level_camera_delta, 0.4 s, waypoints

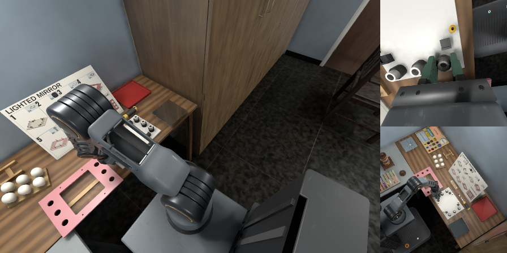R -343 744 383, 25 93 28, 77 -1 -64, 30. Base. Head -55 53. Camera 1565, 0 80 61, 100 0 0

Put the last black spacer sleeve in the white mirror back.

R500504500500499500515 B500500500 E500500
